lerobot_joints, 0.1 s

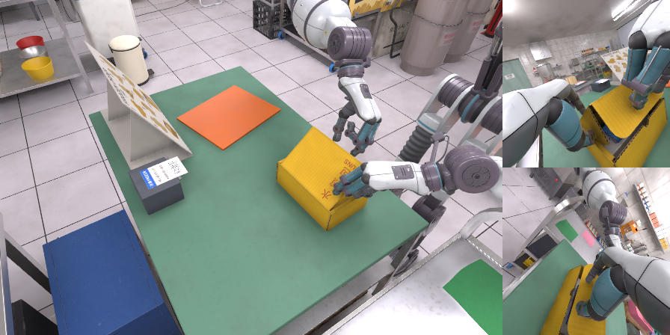R joints 78 51 -84 128 59 -47 -15, 520 -25 146, 35 1 -94, 2 100 2, 29, tips 22 24 153, 22 92 154, 9 54 93. L joints 33 51 -43 122 26 -35 44, 605 90 111, 28 -42 -86, -84 33 -43, 23, tips 22 -31 152, 21 -94 155, 9 -54 91. Torso joints 543. Base. Camera 1068 398 731, -35 -60 -72, -86 52 -1
{"right_j1.pos": 77.7, "right_j2.pos": 51.4, "right_j3.pos": -84.0, "right_j4.pos": 128.0, "right_j5.pos": 58.8, "right_j6.pos": -47.4, "right_j7.pos": -15.4, "right_grip.pos": 24, "right_thumb_x.pos": 21.6, "right_thumb_y.pos": 24.1, "right_thumb_z.pos": 152.9, "right_index_x.pos": 21.6, "right_index_y.pos": 92.4, "right_index_z.pos": 154.3, "right_middle_x.pos": 8.7, "right_middle_y.pos": 53.9, "right_middle_z.pos": 92.6, "left_j1.pos": 33.0, "left_j2.pos": 50.8, "left_j3.pos": -43.3, "left_j4.pos": 121.9, "left_j5.pos": 26.3, "left_j6.pos": -34.8, "left_j7.pos": 43.7, "left_grip.pos": 19, "left_thumb_x.pos": 22.4, "left_thumb_y.pos": -31.0, "left_thumb_z.pos": 152.0, "left_index_x.pos": 21.4, "left_index_y.pos": -93.7, "left_index_z.pos": 154.7, "left_middle_x.pos": 8.5, "left_middle_y.pos": -54.0, "left_middle_z.pos": 90.8, "t1.pos": 543.0, "forward.pos": 0.0, "left.pos": 0.0, "turn_left.pos": 0.0}

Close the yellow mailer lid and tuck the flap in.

{"right_j1.pos": 75.4, "right_j2.pos": 51.3, "right_j3.pos": -84.4, "right_j4.pos": 127.8, "right_j5.pos": 50.3, "right_j6.pos": -45.4, "right_j7.pos": -14.3, "right_grip.pos": 24, "right_thumb_x.pos": 21.7, "right_thumb_y.pos": 24.0, "right_thumb_z.pos": 152.9, "right_index_x.pos": 21.3, "right_index_y.pos": 92.3, "right_index_z.pos": 154.4, "right_middle_x.pos": 8.7, "right_middle_y.pos": 54.0, "right_middle_z.pos": 92.7, "left_j1.pos": 32.3, "left_j2.pos": 50.0, "left_j3.pos": -43.2, "left_j4.pos": 121.0, "left_j5.pos": 25.0, "left_j6.pos": -34.0, "left_j7.pos": 43.7, "left_grip.pos": 24, "left_thumb_x.pos": 21.2, "left_thumb_y.pos": -23.6, "left_thumb_z.pos": 153.6, "left_index_x.pos": 21.6, "left_index_y.pos": -91.7, "left_index_z.pos": 154.6, "left_middle_x.pos": 8.5, "left_middle_y.pos": -54.1, "left_middle_z.pos": 91.4, "t1.pos": 542.0, "forward.pos": 0.0, "left.pos": 0.0, "turn_left.pos": 0.0}
